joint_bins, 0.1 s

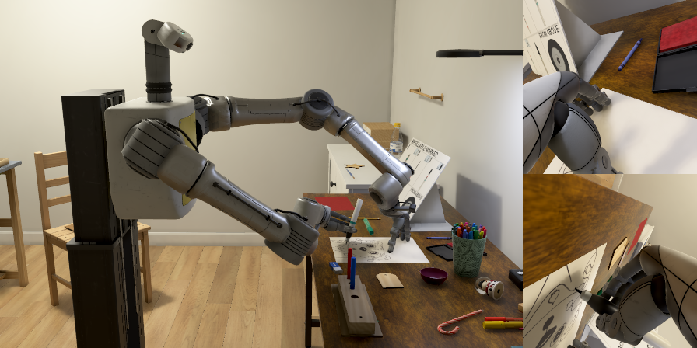R joints 57 -1 -87 73 -16 -37 -1, 589 320 47, 91 20 -36, -27 95 -16, 12, tips 16 34 134, 25 62 135, 7 63 135, -11 63 131. L joints 90 36 -122 61 -102 60 -65, 741 284 14, 1 2 -100, -52 -86 -3, 104, tips 9 9 133, 25 -112 135, 7 -113 135, -11 -113 131. Torso joints 673. Base. Camera 368 -1306 622, -4 97 -23, 100 4 -1

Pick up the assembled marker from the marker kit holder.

128 128 128 129 128 127 128 0 128 129 128 128 128 128 128 128 128 128 128 128 128 128 128 128 128 128 128 254 128 128 128 128 128 128 127 128 128 128 128 128 128 128 128 128
